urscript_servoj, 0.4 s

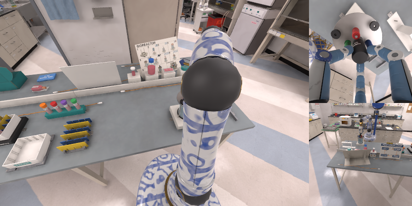R joints -20 13 -51 93 11 74 42, 457 -173 274, 8 -4 -100, 26 -96 6, 34, tips 0 -25 147, 21 11 146, -22 13 147. Torso joints 528. Base. Head -12 48. Camera 17 135 691, 66 -14 -74, -21 -98 0
servoj([-0.3474, 0.2224, -0.8963, 1.6278, 0.1887, 1.2904, 0.7348])
rq_move(195)
set_thumb([0.000, -0.025, 0.147])
set_index([0.021, 0.011, 0.146])
set_middle([-0.022, 0.013, 0.147])
set_torso([0.528])
set_base([0.000, 0.000, 0.0000])
set_head([-0.2091, 0.8367])

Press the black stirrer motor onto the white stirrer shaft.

servoj([-0.4038, 0.1071, -0.8996, 1.5649, 0.0903, 1.4481, 0.8260])
rq_move(143)
set_thumb([0.000, -0.041, 0.146])
set_index([0.035, 0.020, 0.147])
set_middle([-0.035, 0.020, 0.147])
